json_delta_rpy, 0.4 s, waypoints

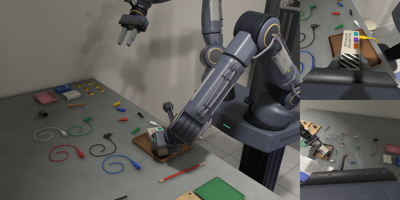R 480 -259 293, 61 39 -69, 53 -85 -2, 34. L 502 102 27, -13 -69 -71, -98 20 -2, 56. Camera 907 757 553, -43 -80 -42, -88 47 2

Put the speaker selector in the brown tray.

{"right": {"position": {"x": -0.1, "y": -0.1, "z": 0.3}}, "left": {"position": {"x": -0.2, "y": 0.0, "z": -3.3}, "rotation": {"roll": -0.1, "pitch": 0.0, "yaw": 0.0}, "grip": 0.42}}
